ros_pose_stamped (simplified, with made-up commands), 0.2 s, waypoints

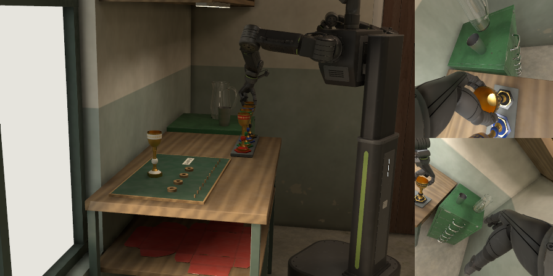R 441 -341 1184, 0 0 -100, 97 26 0, 81, tips 13 -10 103, 18 89 104, 3 90 105, -11 90 102, -24 88 86. L 534 55 944, -34 7 -94, -93 15 35, 50, tips 13 -8 105, 20 -71 106, 5 -71 105, -8 -35 49, -18 -34 44. Base. Camera -1011 2184 1394, 63 -74 -23, -76 -65 1
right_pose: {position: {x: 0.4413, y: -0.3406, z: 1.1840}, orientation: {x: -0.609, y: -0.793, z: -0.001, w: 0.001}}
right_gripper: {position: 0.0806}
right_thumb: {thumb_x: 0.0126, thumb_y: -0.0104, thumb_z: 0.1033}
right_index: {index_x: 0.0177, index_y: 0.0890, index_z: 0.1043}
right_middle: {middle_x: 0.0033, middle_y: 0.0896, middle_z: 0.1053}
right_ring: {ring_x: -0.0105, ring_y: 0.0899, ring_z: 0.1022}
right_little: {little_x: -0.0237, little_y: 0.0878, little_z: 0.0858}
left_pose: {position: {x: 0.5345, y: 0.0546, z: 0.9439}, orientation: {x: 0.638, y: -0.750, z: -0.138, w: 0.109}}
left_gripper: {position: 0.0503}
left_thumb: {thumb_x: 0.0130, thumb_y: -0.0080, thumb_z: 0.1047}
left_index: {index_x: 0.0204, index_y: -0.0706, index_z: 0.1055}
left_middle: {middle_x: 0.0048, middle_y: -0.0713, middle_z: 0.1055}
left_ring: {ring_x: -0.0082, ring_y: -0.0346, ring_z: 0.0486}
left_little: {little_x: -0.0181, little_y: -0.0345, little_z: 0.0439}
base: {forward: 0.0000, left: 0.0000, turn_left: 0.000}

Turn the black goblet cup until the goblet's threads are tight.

right_pose: {position: {x: 0.4411, y: -0.3404, z: 1.1844}, orientation: {x: -0.609, y: -0.793, z: 0.000, w: 0.001}}
right_thumb: {thumb_x: 0.0125, thumb_y: -0.0103, thumb_z: 0.1033}
left_pose: {position: {x: 0.5352, y: 0.0557, z: 0.9442}, orientation: {x: 0.342, y: -0.924, z: -0.163, w: 0.060}}
left_gripper: {position: 0.0353}
left_thumb: {thumb_x: 0.0121, thumb_y: -0.0192, thumb_z: 0.1037}
left_index: {index_x: 0.0193, index_y: -0.0635, index_z: 0.1054}
left_middle: {middle_x: 0.0049, middle_y: -0.0642, middle_z: 0.1046}
left_ring: {ring_x: -0.0082, ring_y: -0.0352, ring_z: 0.0481}
left_little: {little_x: -0.0180, little_y: -0.0353, little_z: 0.0432}
base: {forward: -0.0001, left: 0.0001, turn_left: 0.000}
